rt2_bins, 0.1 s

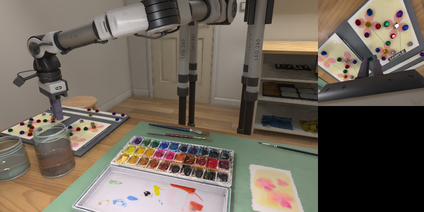R 613 -483 47, -1 0 -100, -48 -88 1, 13. Base. Camera 1180 48 350, -88 -28 -37, -29 96 -3

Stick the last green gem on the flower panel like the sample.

0 144 136 128 128 128 128 255 128 128 128
